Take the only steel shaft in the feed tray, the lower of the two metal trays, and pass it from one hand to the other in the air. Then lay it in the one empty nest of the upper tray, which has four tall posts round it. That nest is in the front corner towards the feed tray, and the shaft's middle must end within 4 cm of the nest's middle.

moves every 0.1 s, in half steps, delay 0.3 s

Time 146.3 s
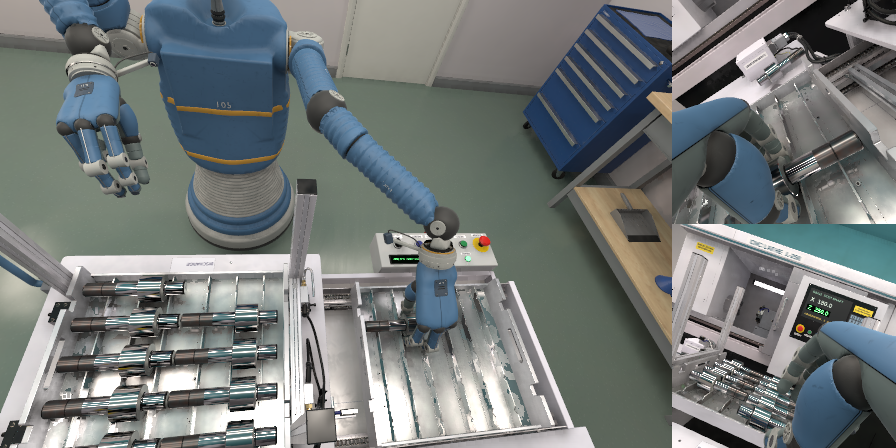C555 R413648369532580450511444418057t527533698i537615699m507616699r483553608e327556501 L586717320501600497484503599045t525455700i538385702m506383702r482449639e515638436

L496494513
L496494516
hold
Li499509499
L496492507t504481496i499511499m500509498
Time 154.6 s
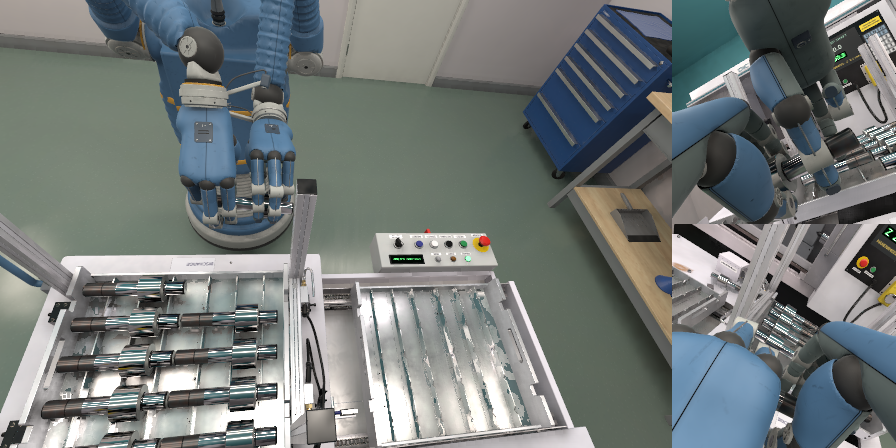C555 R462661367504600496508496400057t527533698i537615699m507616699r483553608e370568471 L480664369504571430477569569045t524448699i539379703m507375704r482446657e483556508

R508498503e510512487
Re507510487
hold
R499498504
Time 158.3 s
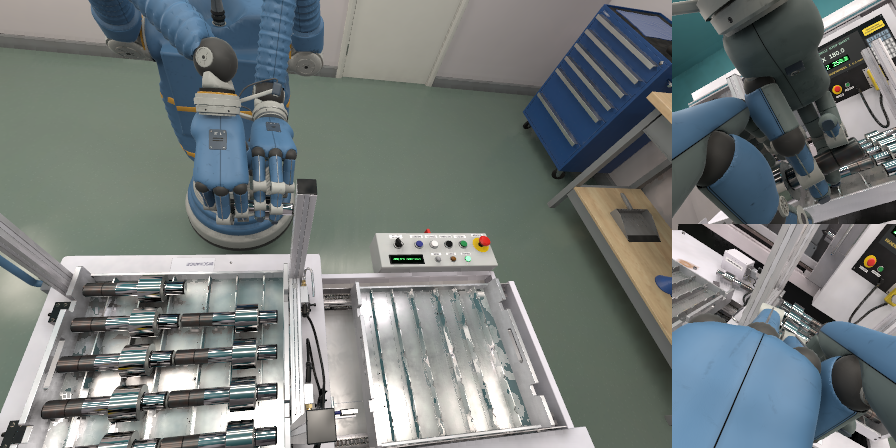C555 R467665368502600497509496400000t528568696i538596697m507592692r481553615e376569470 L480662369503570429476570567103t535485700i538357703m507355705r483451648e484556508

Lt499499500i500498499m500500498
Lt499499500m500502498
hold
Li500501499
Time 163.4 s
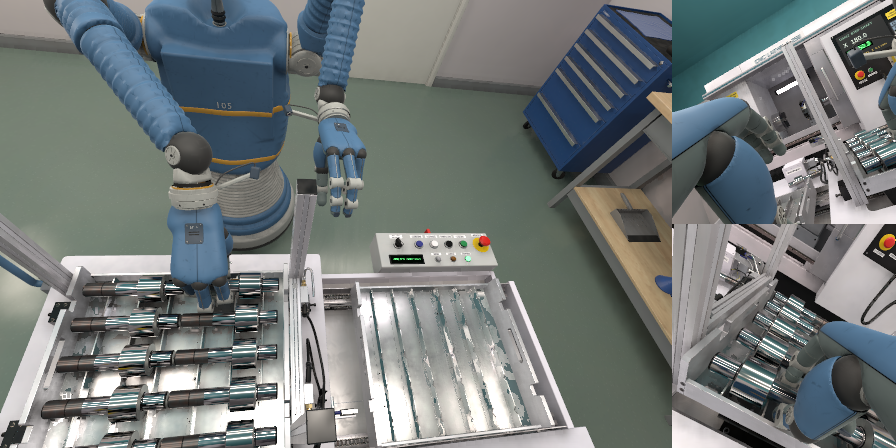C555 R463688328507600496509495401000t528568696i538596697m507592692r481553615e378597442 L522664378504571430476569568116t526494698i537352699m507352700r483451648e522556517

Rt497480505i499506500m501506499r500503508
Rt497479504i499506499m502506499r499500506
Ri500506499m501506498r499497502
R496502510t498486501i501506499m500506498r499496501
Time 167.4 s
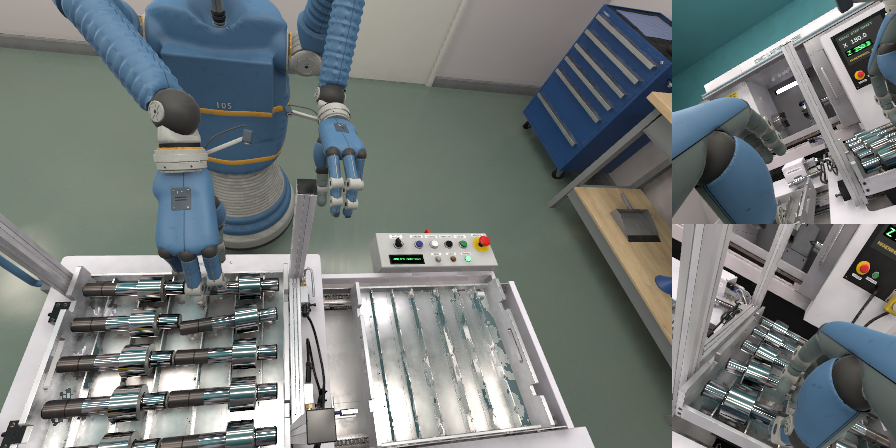C555 R461665331511599487509486401033t526552698i538611697m507610697r483549628e372584451 L522664378504571430477569569116t526494698i537352699m507352700r483451648e522556517

R465438583466500494500i500502502r500500501e480444596
R463442579469502494500e479454586
R467448569473502496500i500501500
R473460552480502497500e462486527
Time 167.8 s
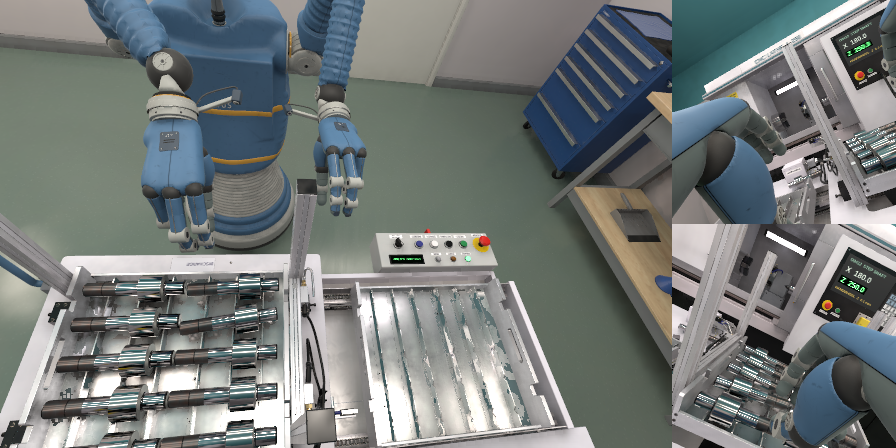C555 R454651345517591463507462408029t526556698i537610699m507610700r483549628e365565474 L522663379504571430477569569116t526494698i537352699m507352700r483451648e522556517

R483476531490500499500e469498500
R492488511497500500500
hold
hold
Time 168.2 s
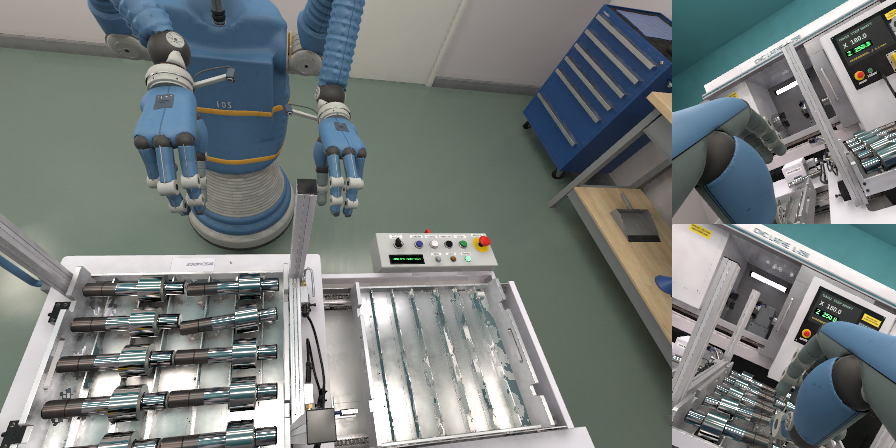C555 R449642357520582446505444417029t526556698i537611700m507610700r483549629e359558488 L522663379504571430477569568116t526494698i537352699m507352700r483451648e522556516

hold
R496496501
hold
Ri500501501
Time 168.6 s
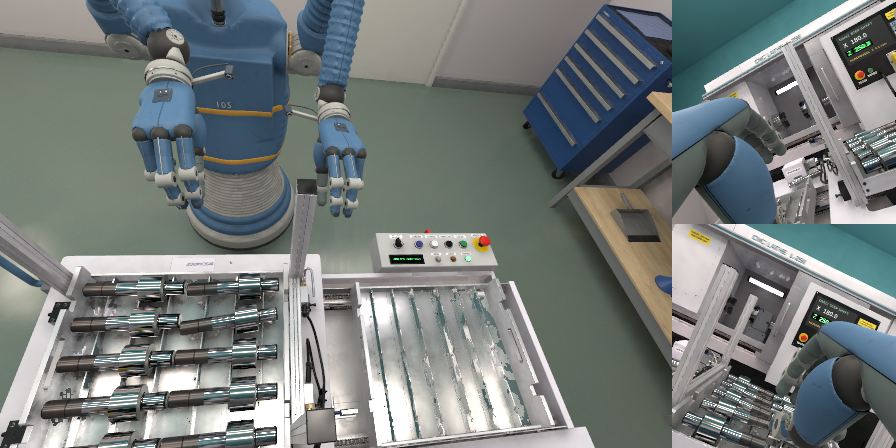C555 R449641358520581445505443418030t526556698i537612699m507610700r483549629e357558488 L522664378504571430476569568116t526494698i537352699m507352700r483451648e522556516

Rt500491502i500510503m500504501r500501502
Rt499468505i500525504m500520503r498509520
Rt500449503i500544500m500537503r496540553
Rt501444498i500544496m500543501r495586562
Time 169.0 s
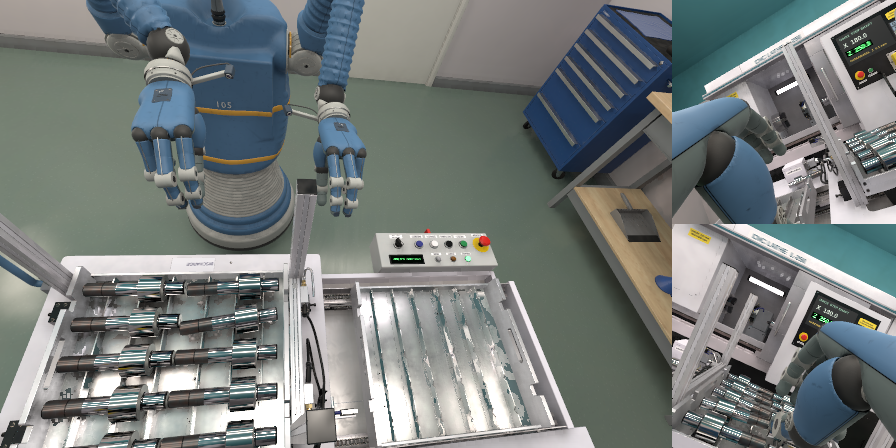C555 R448641358520581445505443418030t526556698i537612700m507610700r483549629e357558487 L522663378504571430477569568116t526494698i537352699m507352700r483451648e522556516

R497496503t501455493r497596543
Ri500512497m500523496
Rr501530500
Rr500520497
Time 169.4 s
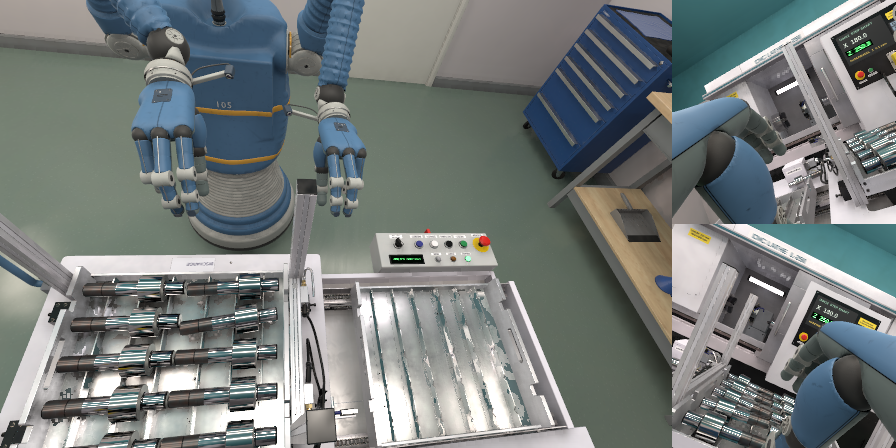C555 R448641358520581445505443418116t526508702i537655702m507645703r479587682e357558487 L522663378504571430476569568116t526494698i537352699m507352700r483451648e522556516

hold
hold
hold
hold
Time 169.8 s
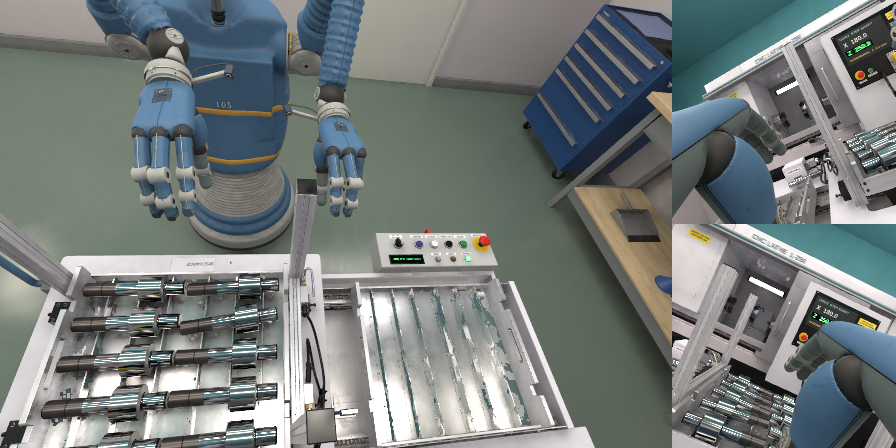C555 R448641358520581445505443418154t526482696i537666699m507667699r478663695e357558488 L522663378504571430477569568116t526494698i537352699m507352700r483451648e522556516

hold
hold
hold
hold
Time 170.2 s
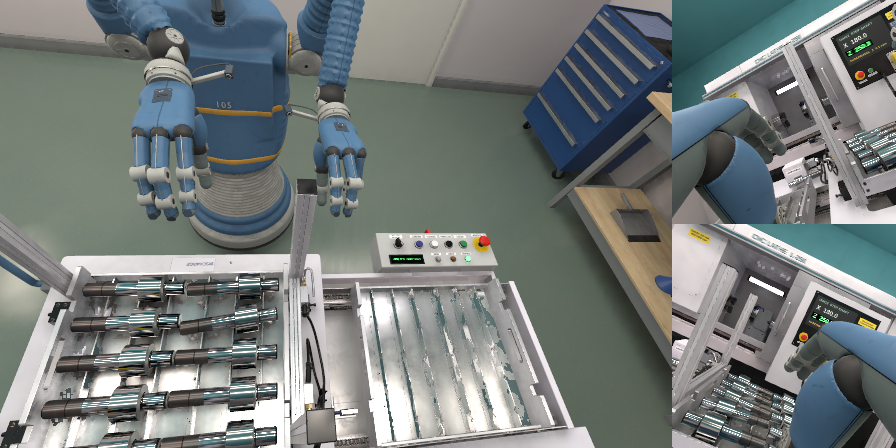C555 R448641358520581445505443418154t526482696i537666699m507668699r478669694e357558488 L522663378504571430476569568116t526494698i537352699m507352700r483451648e522556516

hold
hold
hold
hold
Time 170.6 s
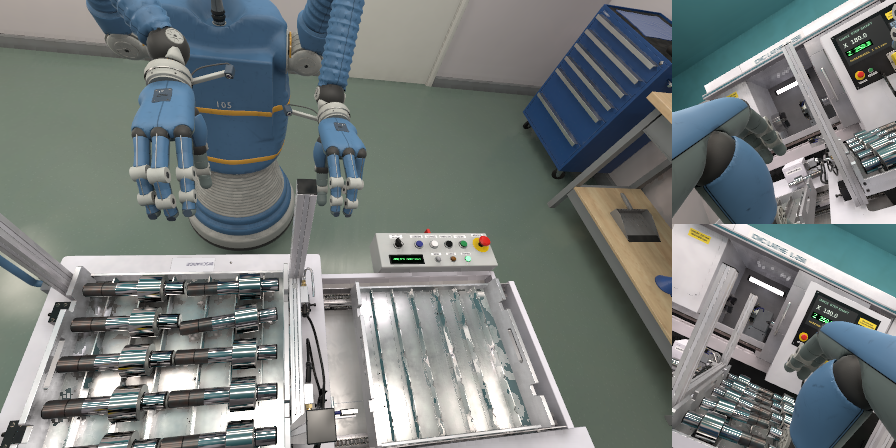C555 R448641358520581445505443418154t526482696i537666699m507668699r478669694e357558488 L522663378504571430477569568116t526494698i537352699m507352700r483451648e522556516

done
